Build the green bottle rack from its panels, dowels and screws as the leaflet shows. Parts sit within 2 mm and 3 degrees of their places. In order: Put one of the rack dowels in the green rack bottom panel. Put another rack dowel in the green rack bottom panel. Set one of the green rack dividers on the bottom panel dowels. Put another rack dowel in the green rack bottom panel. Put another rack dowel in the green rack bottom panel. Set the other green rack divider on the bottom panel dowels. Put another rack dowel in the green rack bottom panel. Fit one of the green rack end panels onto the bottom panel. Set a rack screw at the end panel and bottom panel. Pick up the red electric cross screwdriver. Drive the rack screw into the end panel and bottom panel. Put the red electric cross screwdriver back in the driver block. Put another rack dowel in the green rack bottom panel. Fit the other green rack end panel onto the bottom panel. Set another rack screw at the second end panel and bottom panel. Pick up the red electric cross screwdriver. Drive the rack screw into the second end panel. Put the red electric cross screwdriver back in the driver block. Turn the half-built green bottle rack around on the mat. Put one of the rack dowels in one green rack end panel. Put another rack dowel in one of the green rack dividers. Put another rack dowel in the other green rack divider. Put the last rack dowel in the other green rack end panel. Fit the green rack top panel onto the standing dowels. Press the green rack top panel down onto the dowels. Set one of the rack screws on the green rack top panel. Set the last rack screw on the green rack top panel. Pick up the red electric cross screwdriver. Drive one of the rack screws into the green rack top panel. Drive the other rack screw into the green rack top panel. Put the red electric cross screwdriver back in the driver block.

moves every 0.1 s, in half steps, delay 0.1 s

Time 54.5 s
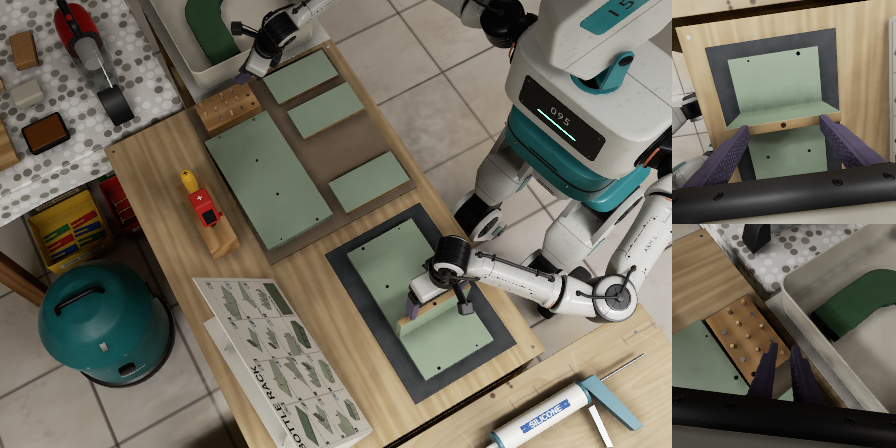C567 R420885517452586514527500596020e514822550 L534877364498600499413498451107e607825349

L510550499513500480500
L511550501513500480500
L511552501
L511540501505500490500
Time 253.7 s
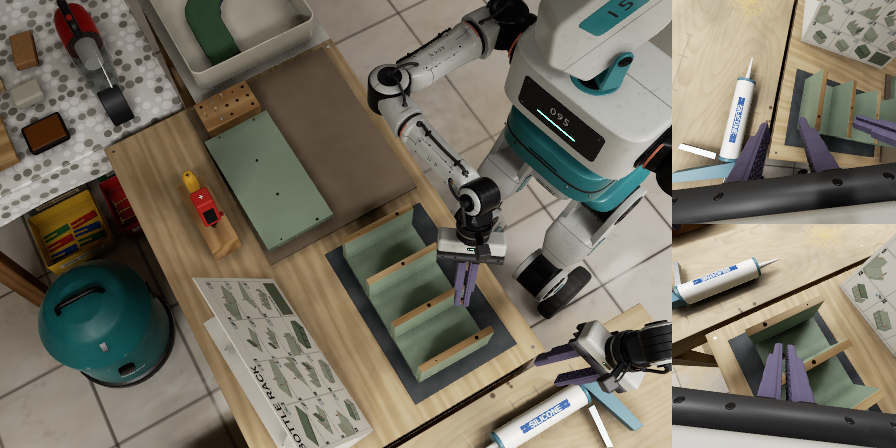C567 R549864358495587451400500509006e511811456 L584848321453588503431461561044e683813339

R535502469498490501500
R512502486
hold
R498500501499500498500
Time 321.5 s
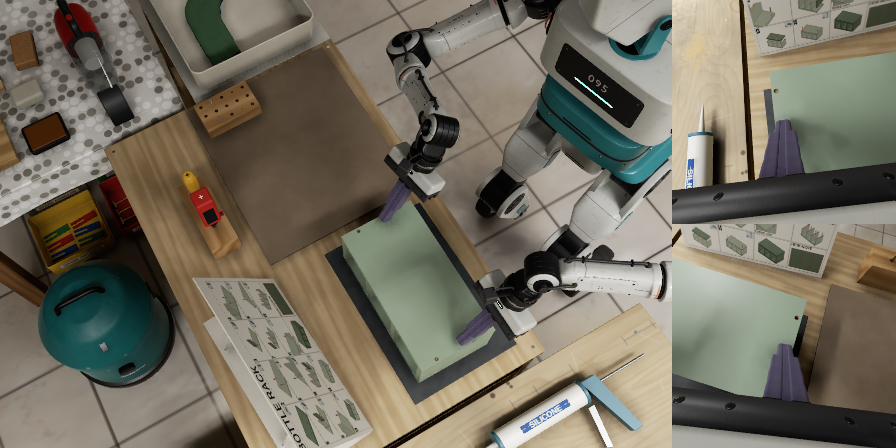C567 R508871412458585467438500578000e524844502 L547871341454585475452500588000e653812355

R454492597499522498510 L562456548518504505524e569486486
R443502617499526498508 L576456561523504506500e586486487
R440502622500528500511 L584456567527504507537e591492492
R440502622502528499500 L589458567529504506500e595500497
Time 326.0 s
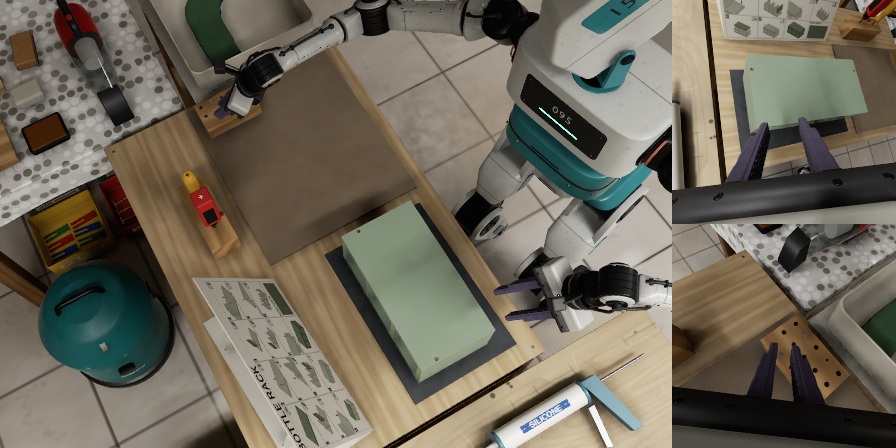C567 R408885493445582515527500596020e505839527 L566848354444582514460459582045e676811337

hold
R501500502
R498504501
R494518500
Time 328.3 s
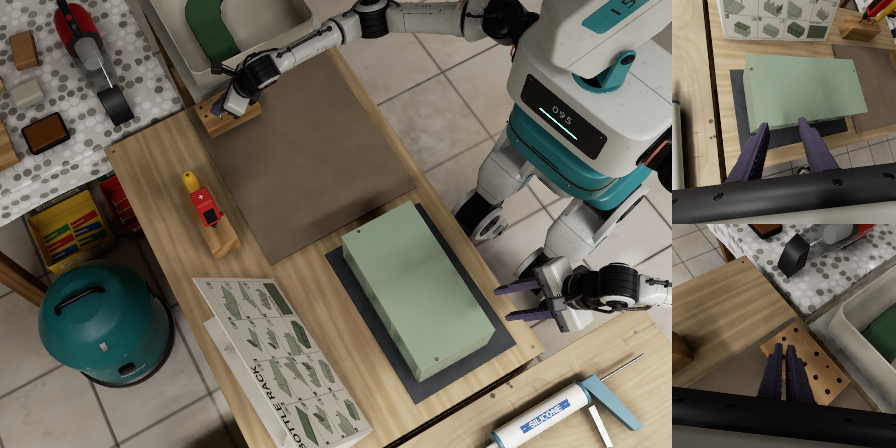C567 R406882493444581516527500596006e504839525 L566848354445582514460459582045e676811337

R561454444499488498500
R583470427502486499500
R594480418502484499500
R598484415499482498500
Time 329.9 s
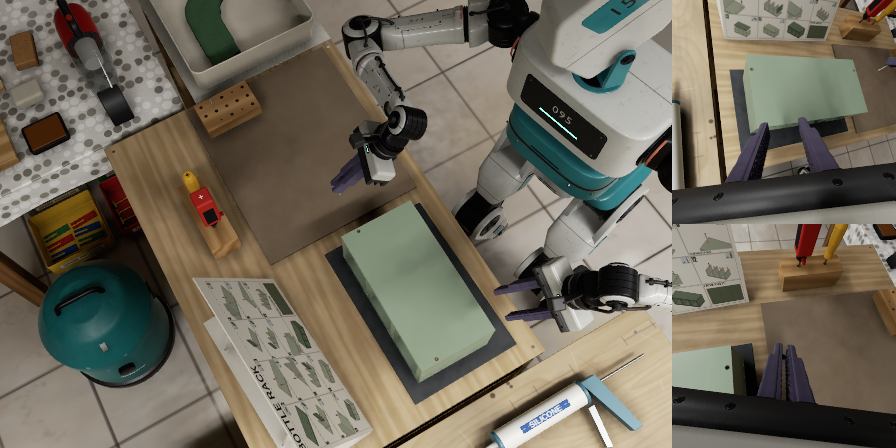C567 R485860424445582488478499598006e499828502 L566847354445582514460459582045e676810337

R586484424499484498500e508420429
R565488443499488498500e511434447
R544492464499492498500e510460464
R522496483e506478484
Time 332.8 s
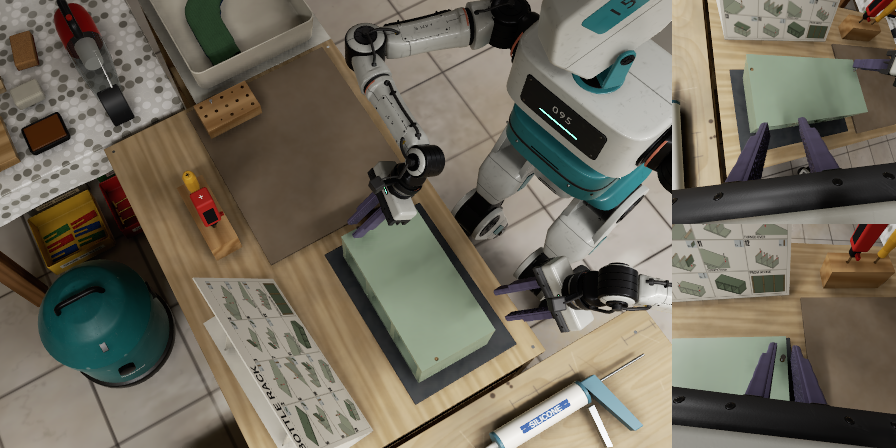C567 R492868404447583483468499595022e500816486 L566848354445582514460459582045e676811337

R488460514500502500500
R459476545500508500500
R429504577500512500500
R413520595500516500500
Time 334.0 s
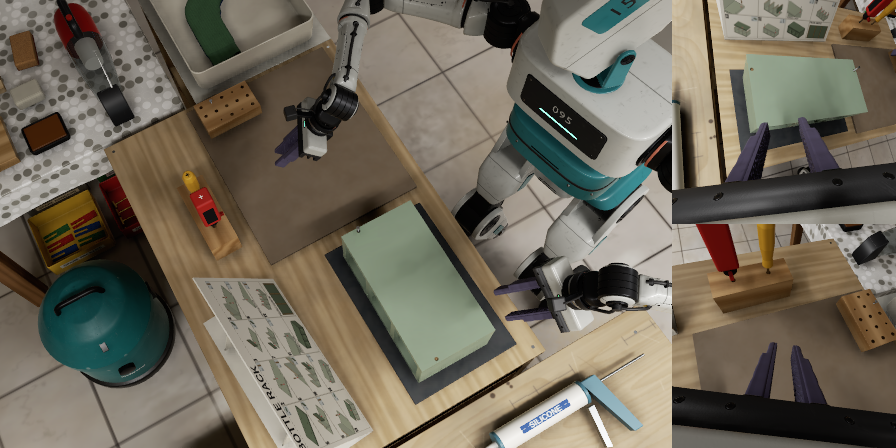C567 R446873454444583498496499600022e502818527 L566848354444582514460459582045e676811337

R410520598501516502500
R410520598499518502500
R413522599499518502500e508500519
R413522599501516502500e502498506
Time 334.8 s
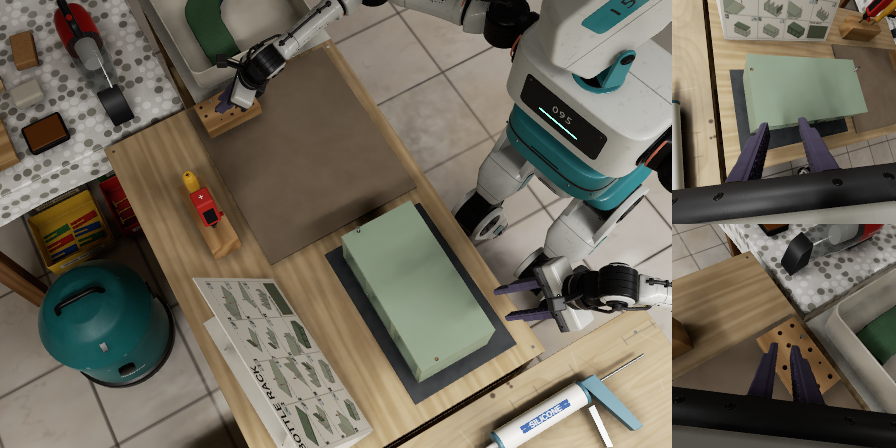C567 R407883498445582513521499598019e505821534 L566848354444582514460459582045e676811337

R462508541501508502500
R480504518
hold
hold
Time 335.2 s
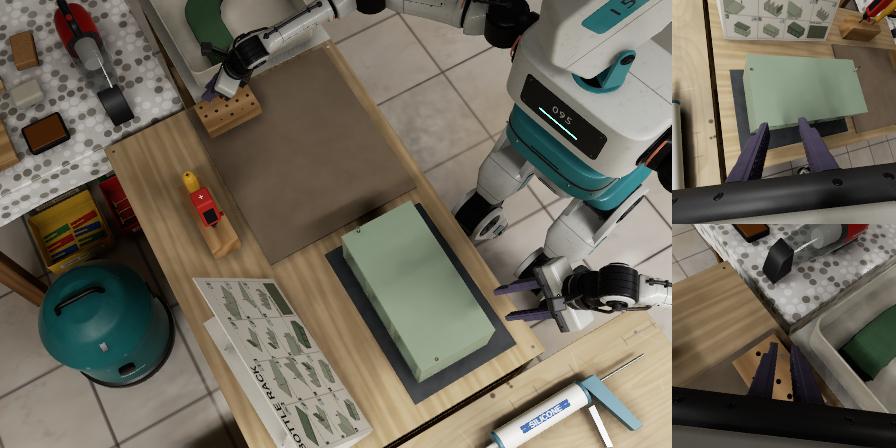C567 R400884506445582515526500597019e503822530 L566848354445582514460459582045e676811337

hold
R494518502
R488534503
R490538501
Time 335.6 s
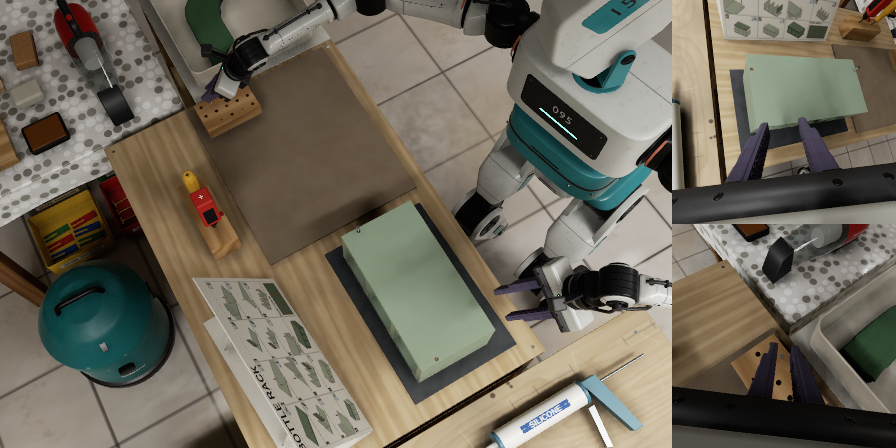C567 R399887506445582515526499597019e503823530 L566848354444582514460459582045e676811337

R496532499
R498518501
hold
hold
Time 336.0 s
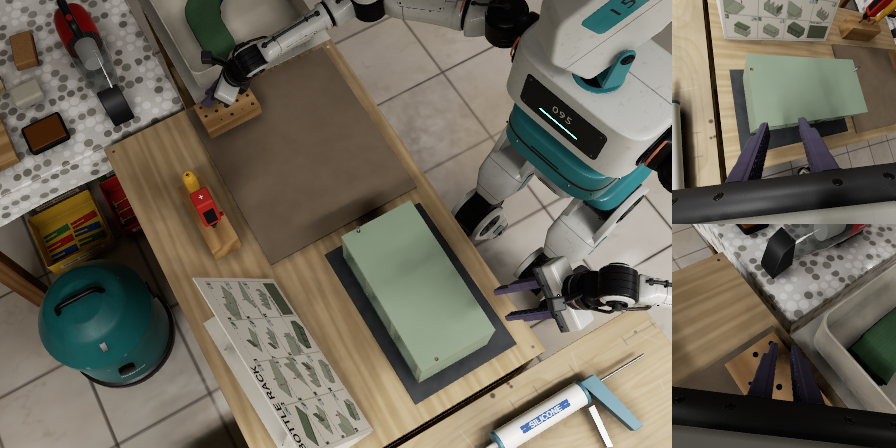C567 R398893506445582515526499597019e502825527 L566848354445582514460459582045e676811337

R501500498498500501481
hold
R500500500500500500500
hold
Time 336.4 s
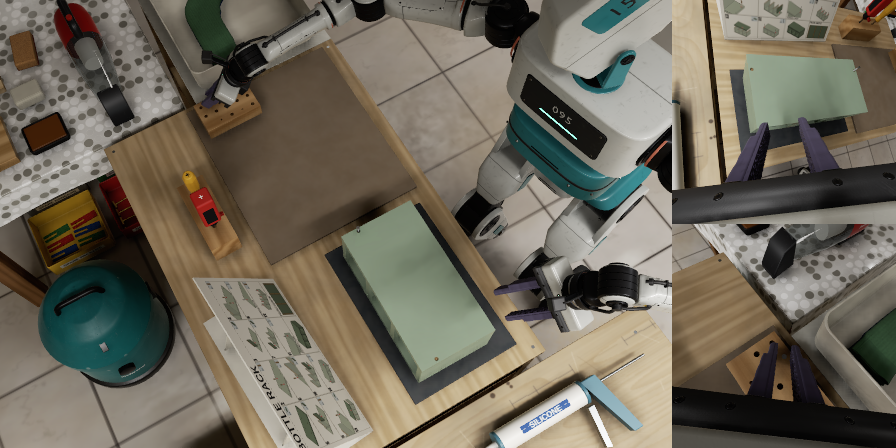C567 R398893506444582515526500597019e502825527 L566848354445582514460459582045e676811337

hold
hold
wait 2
R500476500 L511500480501494498500
R500452500 L524500455503486495500
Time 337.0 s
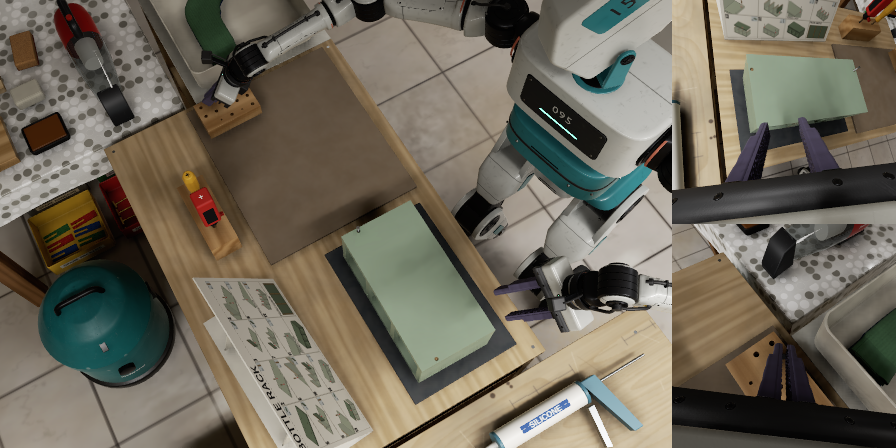C567 R398892506445582515526500597006e502825527 L566848354445582514460459582045e676811337

R502432499 L540500425504478493500
R507428494500498500500 L551500404505474490500
R530440462500488500500e508474527 L557500396507470488500
R557456425500480500500e513478536 L554500401507470488500
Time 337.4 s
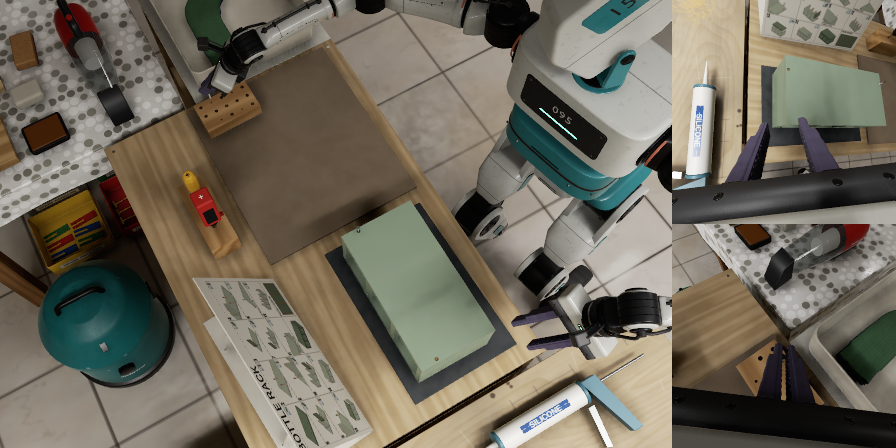C567 R399878504444582514524500597006e503821530 L575848336448585508444459572045e681812339

R576470404500474500500 L542500423503478491500
R584478396499470498500 L529502450502486493500
R585480393499470498500 L513500475499492496500
R585480393499470498500
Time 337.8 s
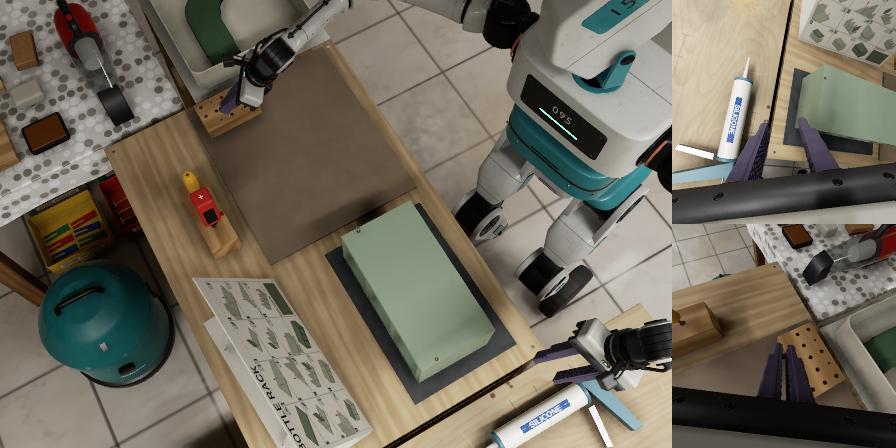C567 R416871483442581502504500600006e506818537 L584848321453588503431461561045e684812340

R587480391499468498500
R588480390499468498500e495490485 L498500501500500500500
R588480390500470500500
R587480391500470500500 L500502500
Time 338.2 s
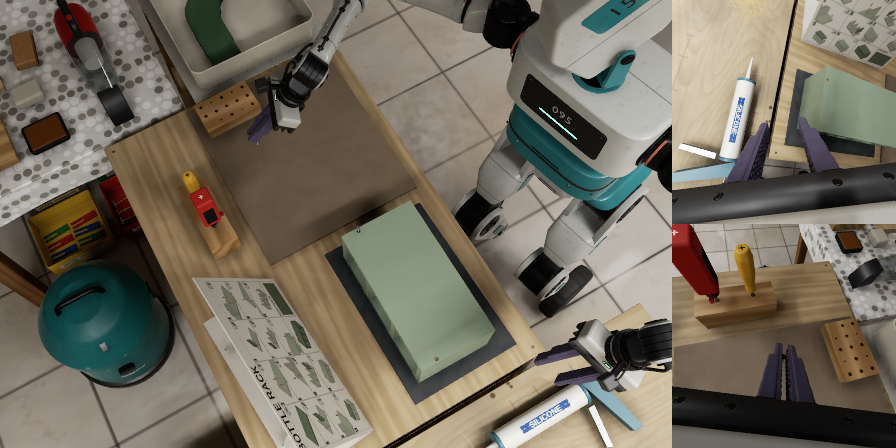C567 R435866460443581489481500598006e506817536 L584847321453588502431462561045e684812340

R587480391499470498500
R587480393499468498500
R587480393499468498500e483488451
R588480395500470500500e483486444
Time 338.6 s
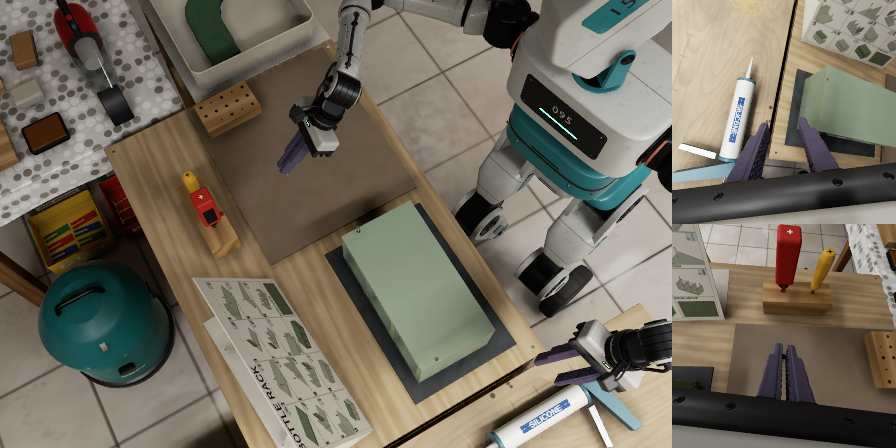C567 R454861436447582476458500591006e502816528 L584848321453588502431462561045e684812340

R590478394500470500500e485484436
R590478394500470500500
R588478395499470498500
R588478395499468498500
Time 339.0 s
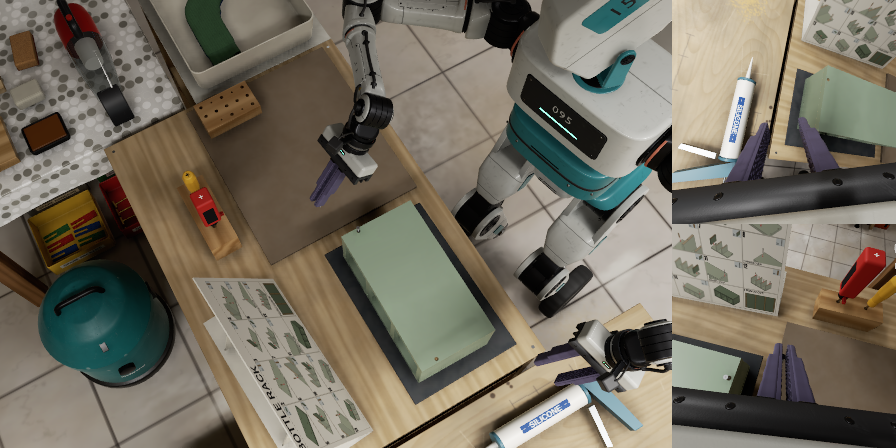C567 R474857413454582465439499579006e499812513 L584848321453588502431462561045e684812340

R588480395498468501500
R590478394498470501500e506482415
R590480394500470500500e512480413
R590482394500470500500
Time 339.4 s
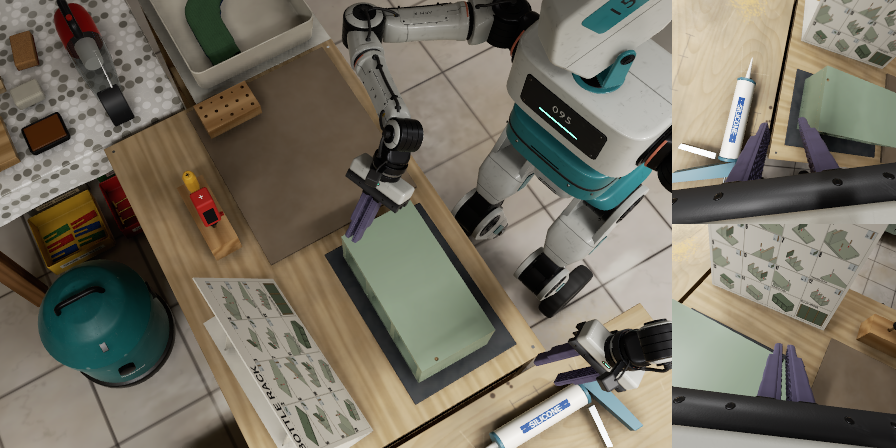C567 R494852390463582456422499563006e499809494 L584848321453588502431462561045e684812340

R590488394498468499500
R590494396498468499500
R591506398498470501500
R590514396498470501500
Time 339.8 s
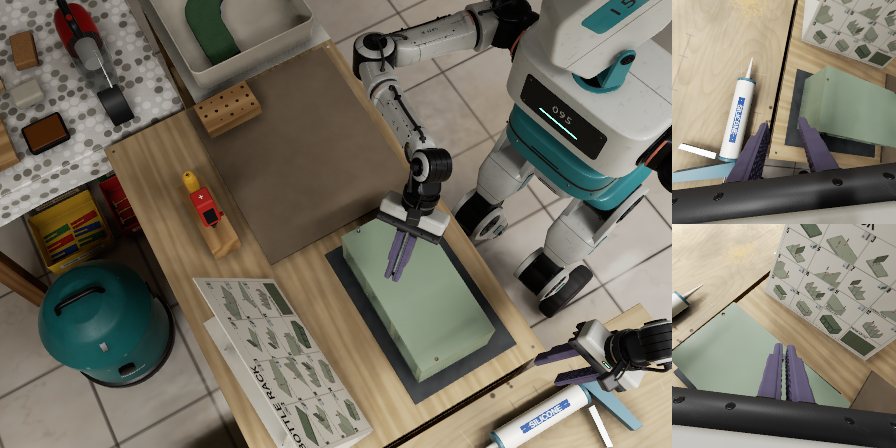C567 R514850367475582448410500543006e504808474 L584848321453588502431462561045e684812340

R586522402498472501500e546508417
R578526412498474501500e546510430
R557524433498480501500
R537518456498486501500
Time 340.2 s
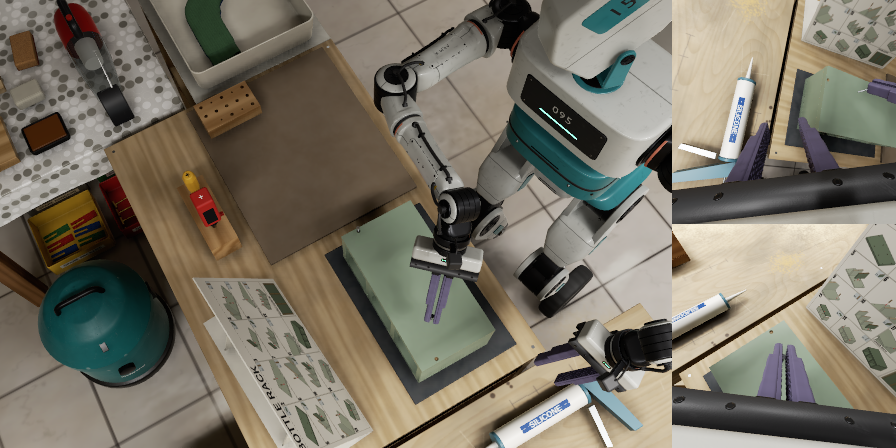C567 R532855346486582444403499523006e514809455 L584848321453588502431462561045e684812340

R517510478
R505502494
hold
hold
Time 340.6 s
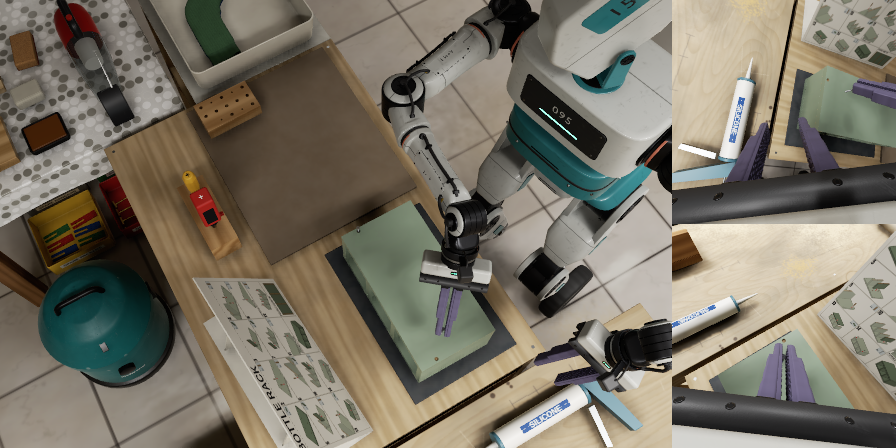C567 R536857342488581443402499519006e518811450 L584848321453588502431462561045e684812340

hold
hold
R493506477
R488514453
R490524445
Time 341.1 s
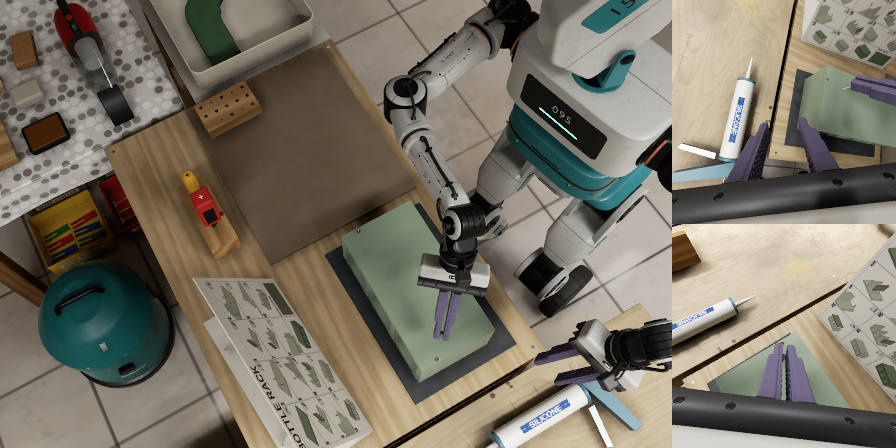C567 R535857339488582443402500519006e519811449 L584848321453588502431462561045e684812340

R492526450
R493522471
R497516490
R500516500
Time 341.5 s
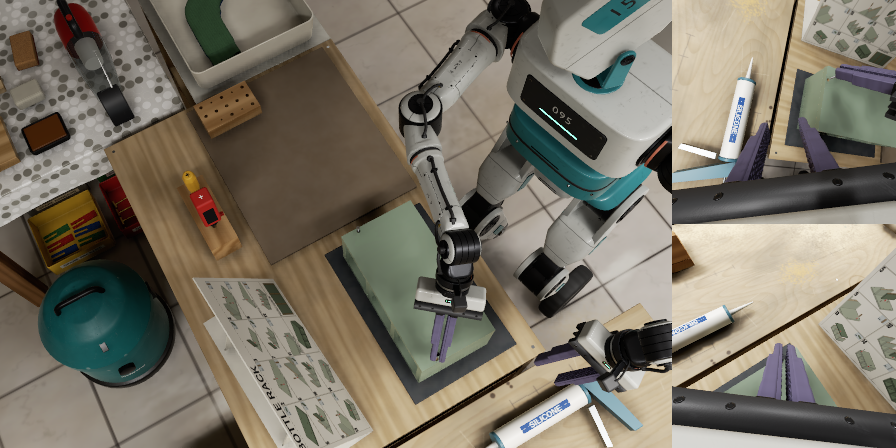C567 R533862330488582443402499519006e527814442 L584848321453588502431462561045e684812340

R501518502
R500512500
R500512500
hold
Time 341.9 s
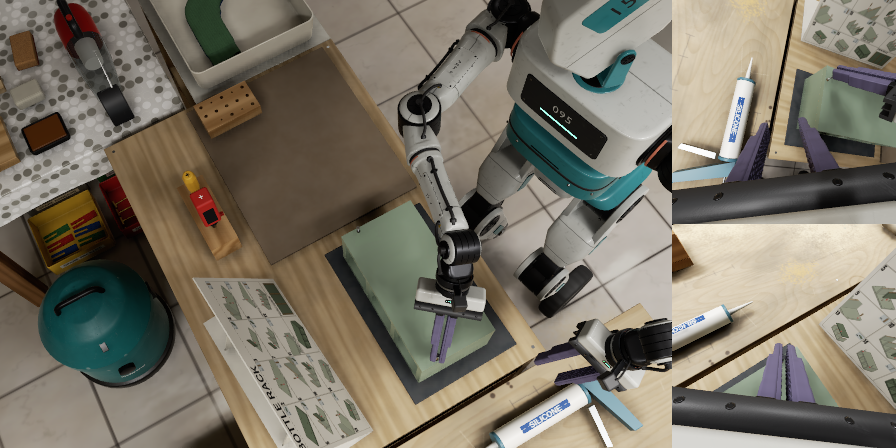C567 R533864330488581442402499519006e526816442 L584848321453588502431462561045e684812340

hold
R500502500
R500492500500500500500
R499490502500500500500
R497492505502500499500
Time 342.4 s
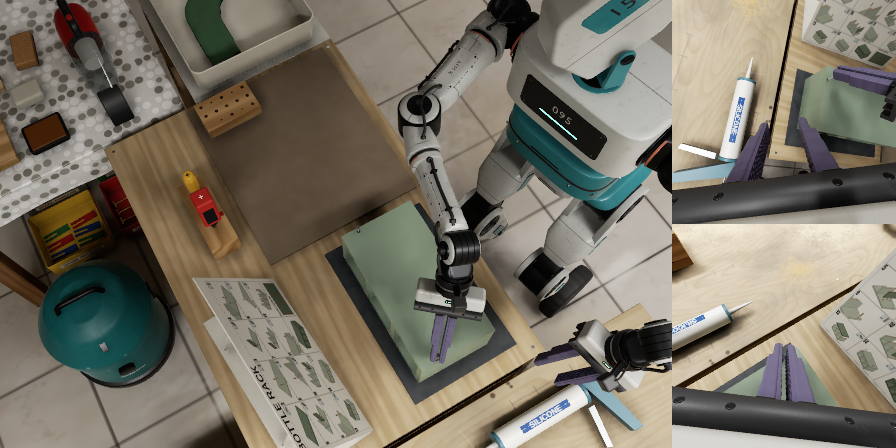C567 R533864330488581443402499519006e526816442 L584848321453588502431462561045e684812340

hold
R500504500 L500500500
R500512500
R500516500
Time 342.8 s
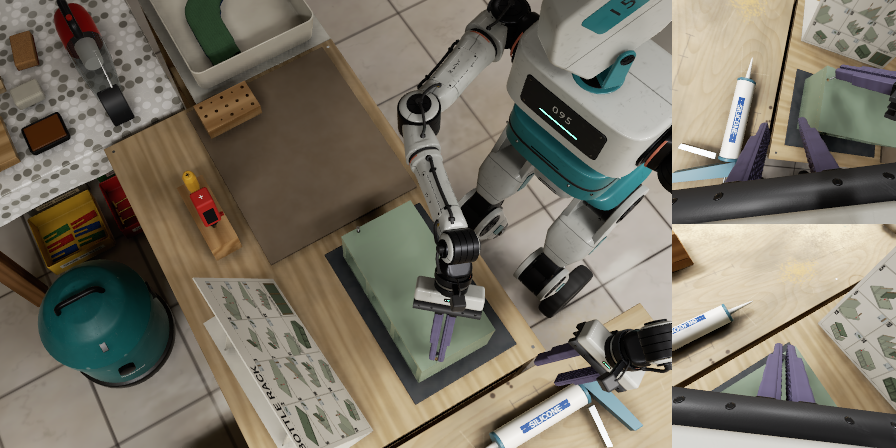C567 R533863331488582443402499519006e526815443 L584848321453588502431462561045e684812340

R500512500
hold
hold
R500504500
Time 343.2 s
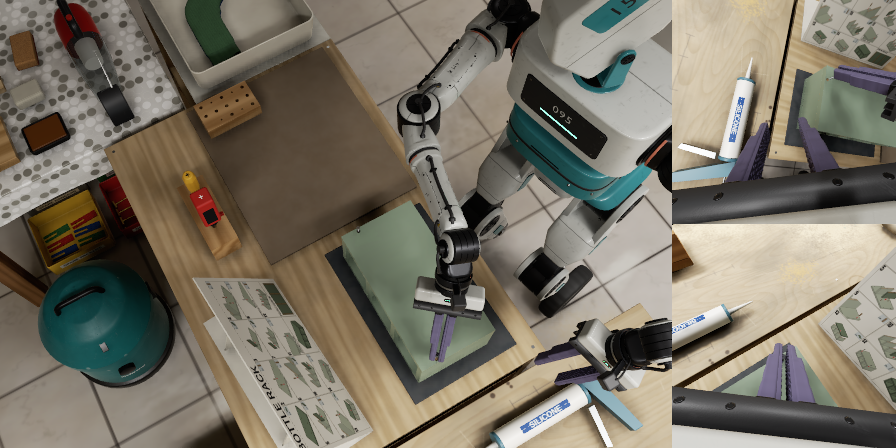C567 R533863331488581443402499519006e526816443 L584848321453588502431462561045e684812340

R500496500500500500500
R503492497
R505492494501500498500
R505500494
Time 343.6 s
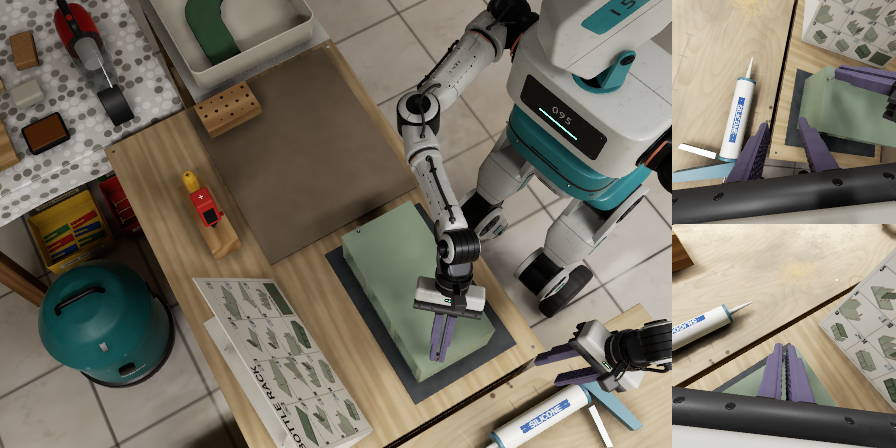C567 R533863331488581443402499519006e526815443 L584848321453588502431462561045e684812340

R501506498
R500512500
R500514500
R500510500
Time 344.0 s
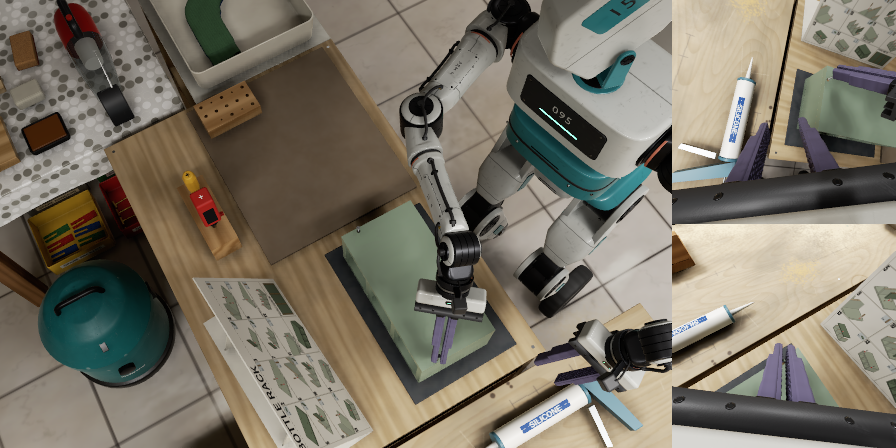C567 R534864330489582443402500519006e527816442 L584848321453588502431462561045e684812340

hold
hold
R498508501
R498514499
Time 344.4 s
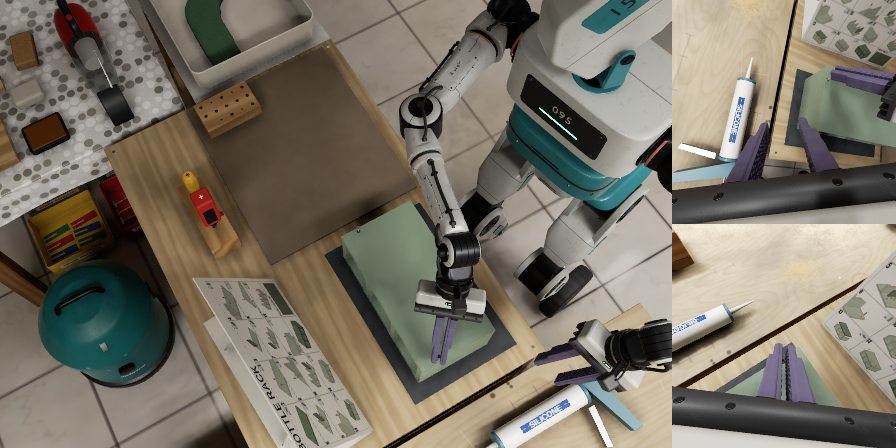C567 R534865330489582443402500519006e527816442 L584848321453588502431462561045e684812340

R499516498
R500514500500500500516
hold
hold
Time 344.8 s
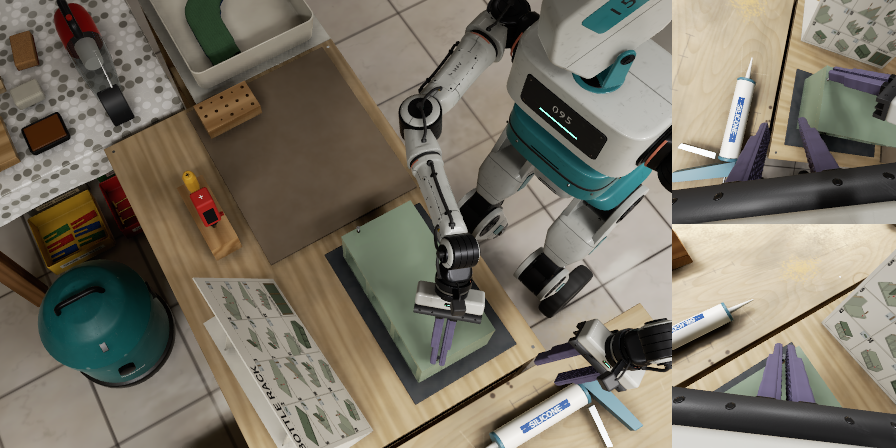C567 R534867330489581443402500519006e527818442 L584847321453588502431462561045e684812340

hold
hold
hold
hold
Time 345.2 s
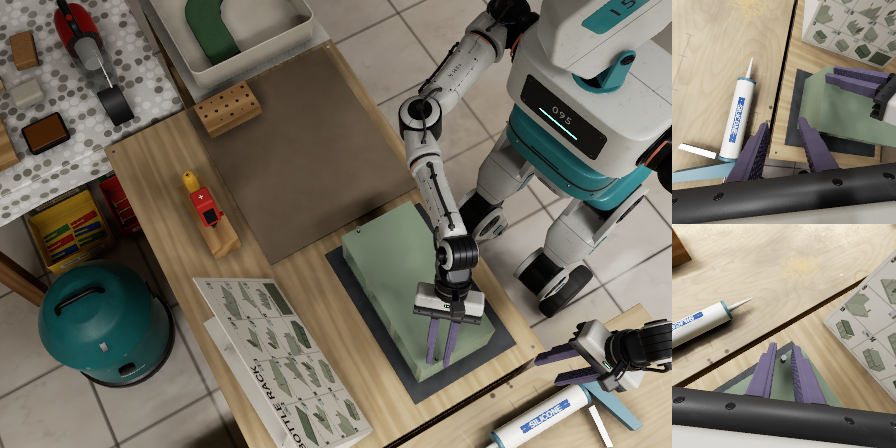C567 R534868330489582443402500519022e527818442 L584848321453588502431462561045e684812340

hold
R499478502
R490460509499502502500e489472512
R458468533495508504500
R424488560493516504500
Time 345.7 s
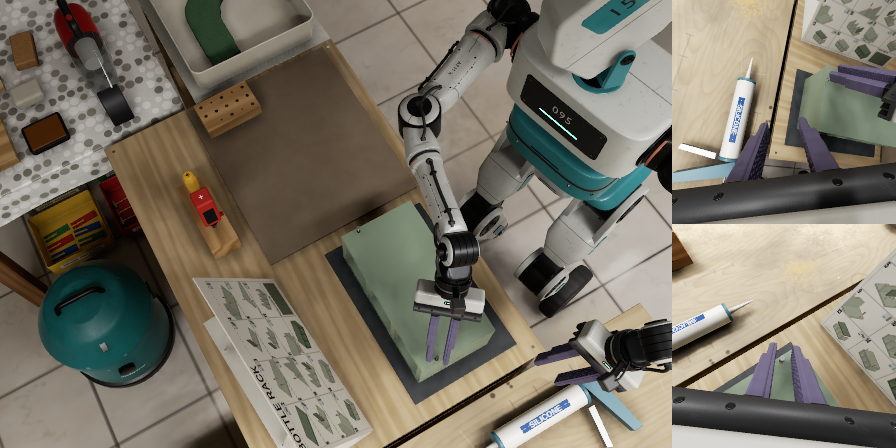C567 R533864331488581443402500520022e526815443 L584848321453588502431461561045e684812340

R403500575493520504500
R401502580492522507508
R401504582492522507500
R399504582492522507517e451502588
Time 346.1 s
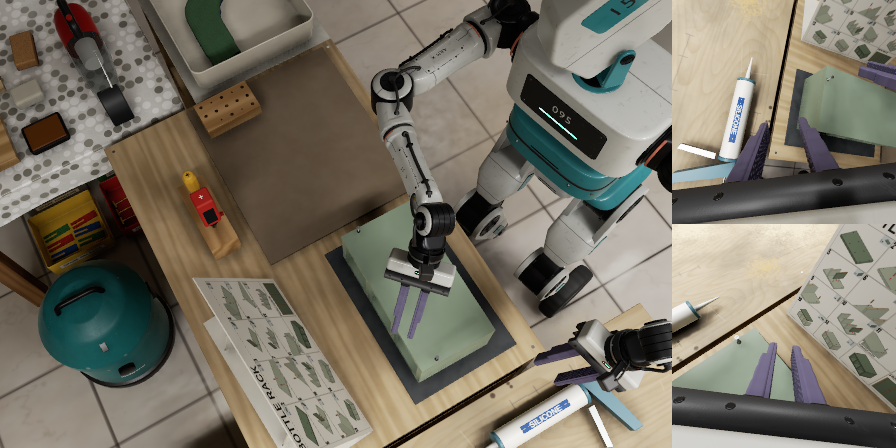C567 R513862346476577440406497534022e511815459 L584848321453588502431461561045e684812340

R399502580492522507500
R399500580492522507513
R399504582493522506500
R399504582493522506508
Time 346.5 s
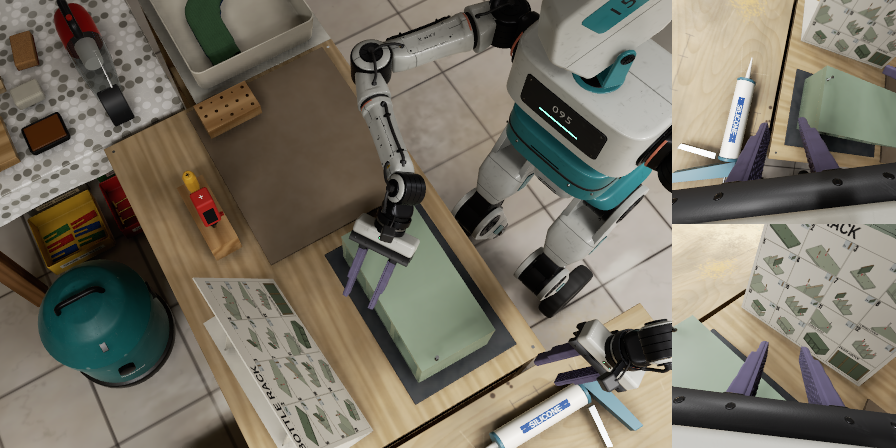C567 R491863364463571440413496549048e502817478 L584848321453588502431461561045e684812340

R399502582492522507500
R400502584492522507509
R400502584492522507500
R399502582492522507503
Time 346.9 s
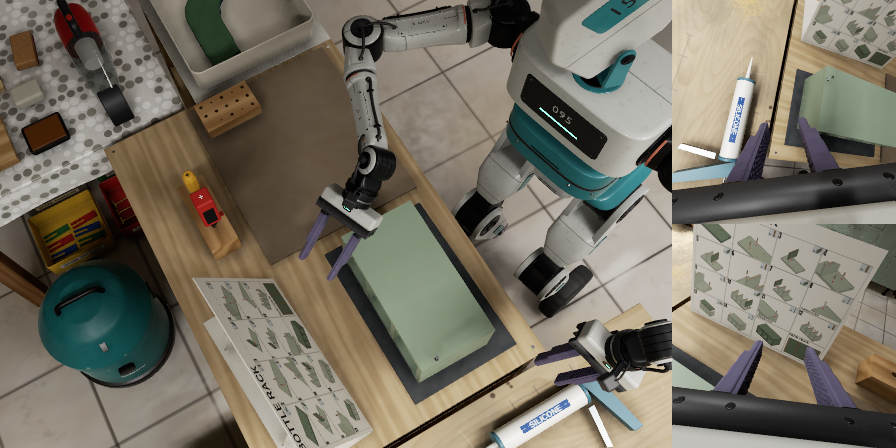C567 R469863382450565443423495563065e498819496 L584848321453588502431461561045e684812340

R399500582490522507500
R400502584490522507500
R400502586492522507500e506502555
R400502584492522507500
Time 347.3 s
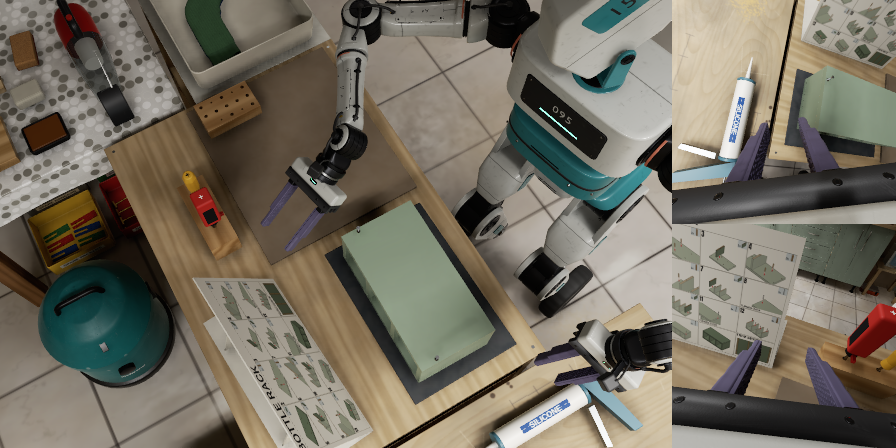C567 R447864400438558448434497575068e498822510 L584848321453588502431461561045e684812340

R405500580492520507500
R415502573493518506500
R435500555495514506500
R456500536497510503500
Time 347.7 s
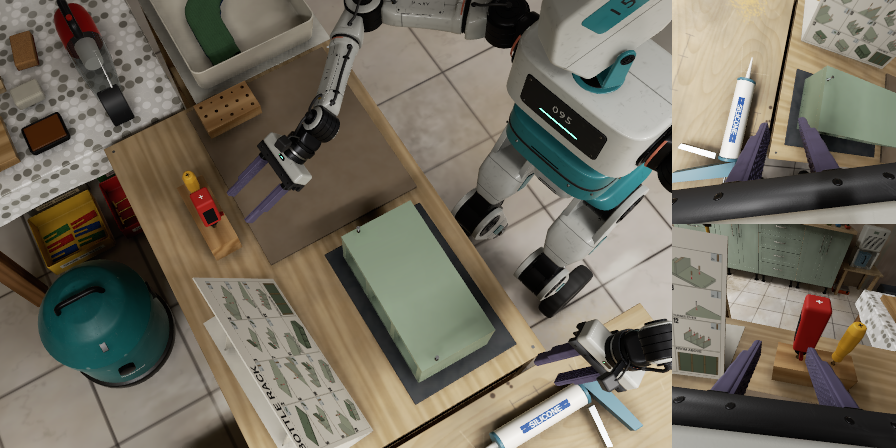C567 R426864418428552455446499584068e500823519 L584848321453588502431462561045e684812340

R480500516499506502500
R493500506
hold
hold
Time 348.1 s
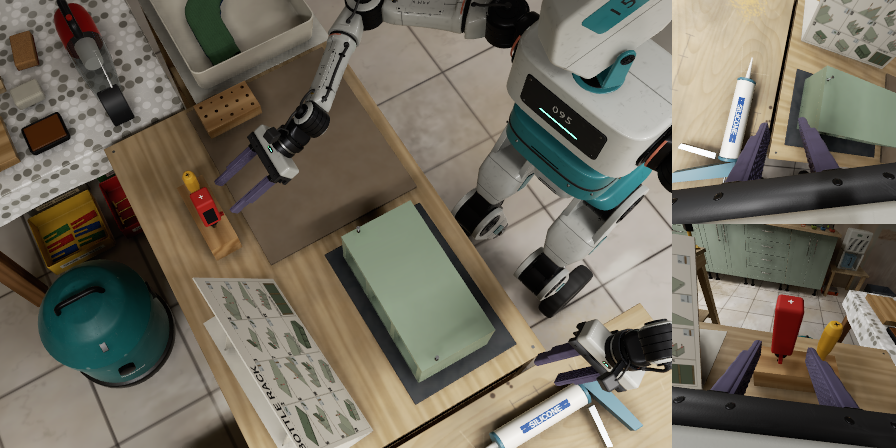C567 R420864423425550457451500587068e500824520 L584848321453588502431462561045e684812340

R489508493
R477518486498502501500
R469524480
R462526478
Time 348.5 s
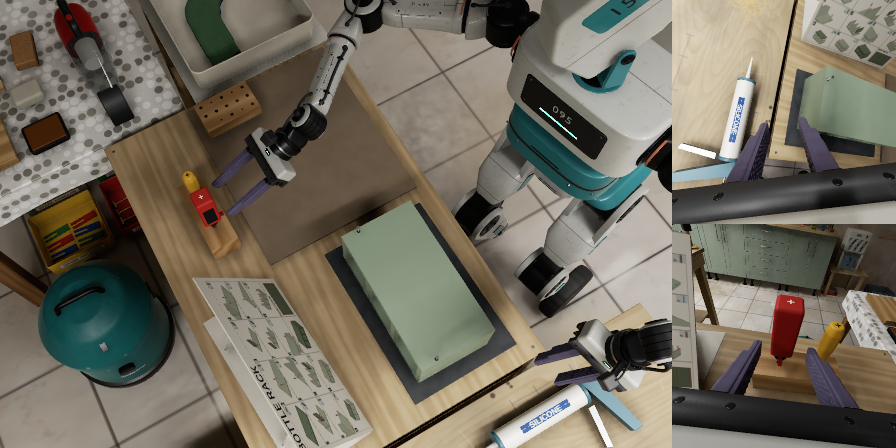C567 R417866421424550458451500587068e500825518 L584848321453588502431462561045e684812340

R460526478
R462526478
R468522482
R475516487
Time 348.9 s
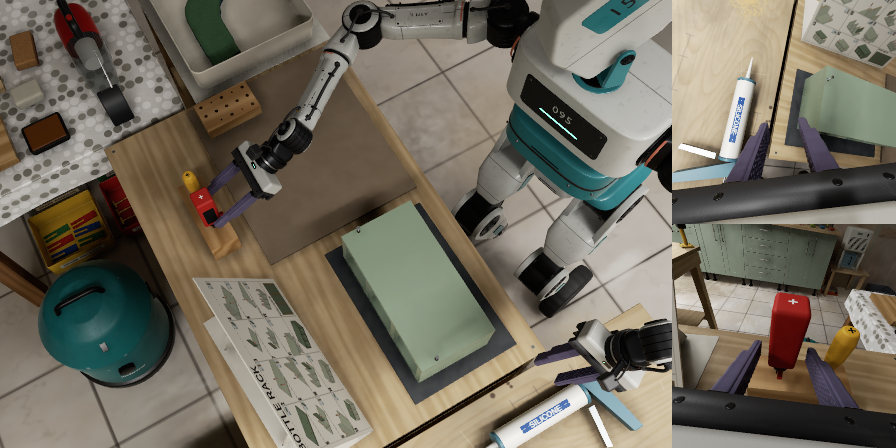C567 R409872417424550458451500587068e499827509 L584848321453588502431462561045e684812340

R488508493
hold
hold
R501500502500500500460
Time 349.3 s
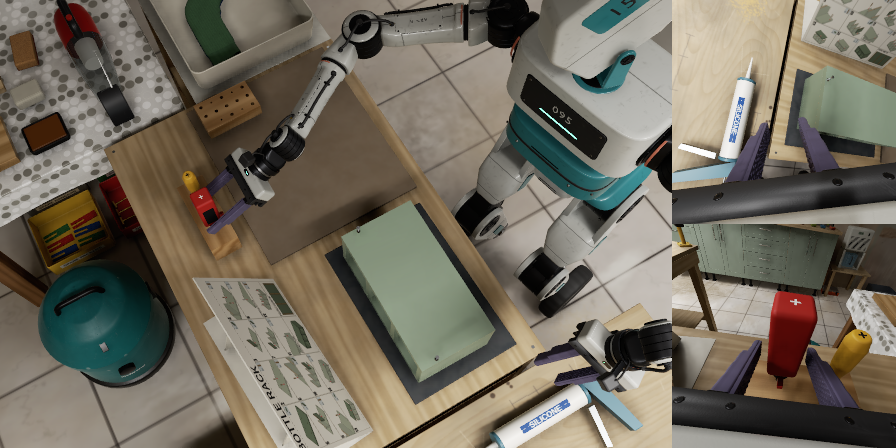C567 R406874415424550458451500587068e499828504 L584848321453588502431462561045e684812340

R500500500500500500460
R500500500500500500460
R500500500500500500460
R498500501500500500460
R500500500500500500490
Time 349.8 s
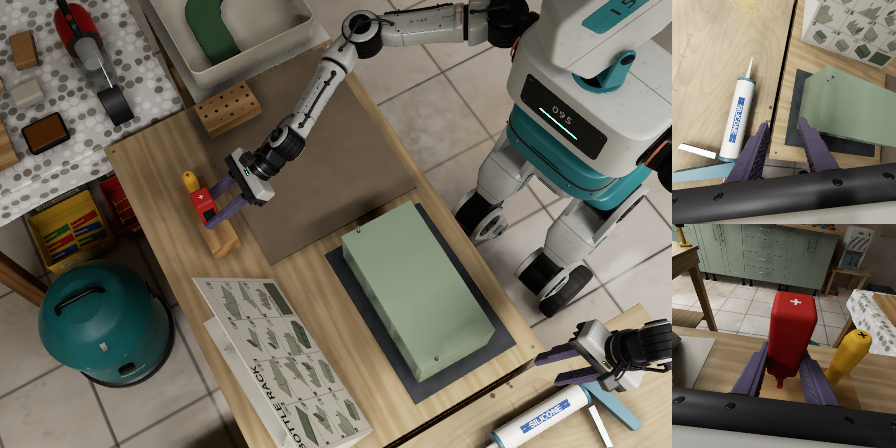C567 R406874415424550458451500587042e499828505 L584848321453588502431462561045e684812340

R500500500500500500490
R500500500500500500490
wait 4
R500480500
R500458500
R500430500
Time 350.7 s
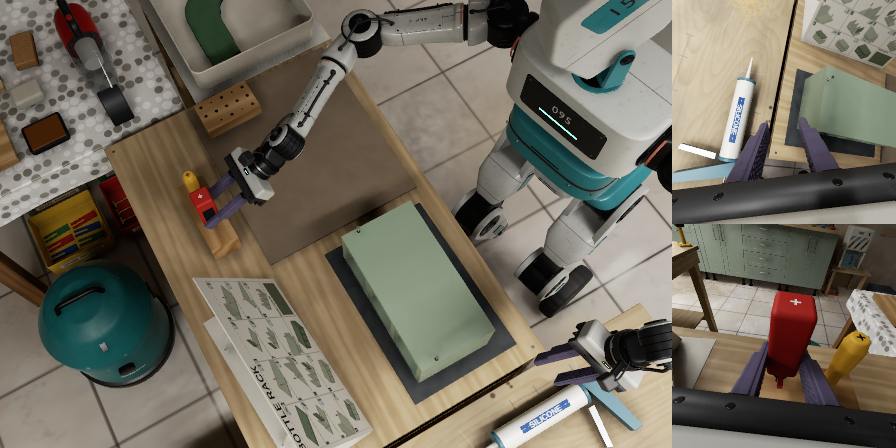C567 R406872415424550458451500587042e499828505 L583848321453588502431462561045e684812340

R501414502
R503410503
R507412504
R519420509500500500500e501462518 Le500500500
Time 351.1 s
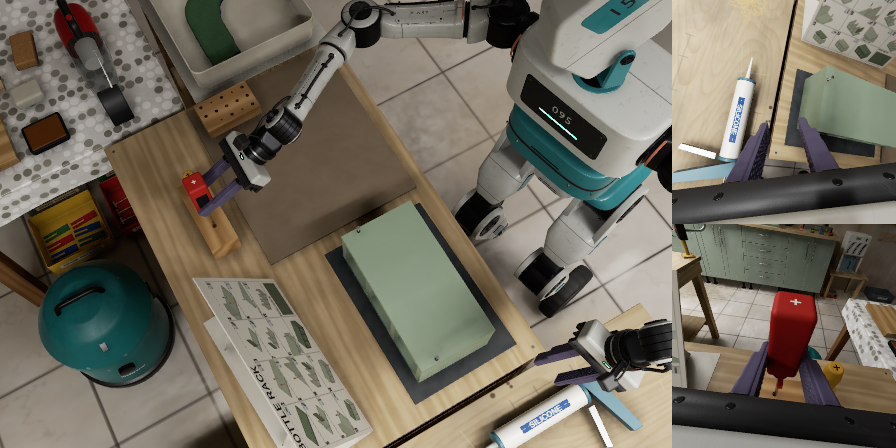C567 R406854415424550458451500587042e498821506 L584848321453588502431462561045e684812340

R527434513
R520460511
hold
hold
